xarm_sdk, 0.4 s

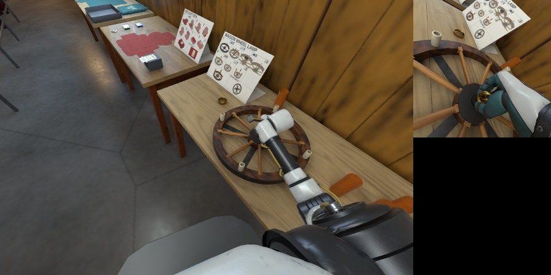R 477 -460 874, 3 0 -100, 87 -49 2, 16, tips 15 30 124, 22 61 125, 4 63 125, -12 56 122, -28 58 109. Base. Camera 66 -31 1503, 58 -21 -78, -34 -94 0
arm.set_servo_cartesian([477.0, -459.9, 874.1, 178.6, -0.8, 60.8])
arm.set_gripper_position(145)
arm.move_thumb(14.6, 30.5, 124.0)
arm.move_index(21.7, 60.7, 125.3)
arm.move_middle(4.4, 63.0, 125.3)
arm.move_ring(-12.5, 56.3, 121.9)
arm.move_little(-28.0, 57.8, 108.9)
base.move(0.0, 0.0, 0.0)

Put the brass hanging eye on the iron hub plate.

arm.set_servo_cartesian([478.3, -464.2, 874.1, 179.2, -1.7, 9.7])
arm.set_gripper_position(16)
arm.move_thumb(16.3, 45.6, 119.4)
arm.move_index(20.8, 52.2, 122.4)
arm.move_middle(5.0, 54.9, 121.7)
base.move(0.0, -0.2, 0.0)
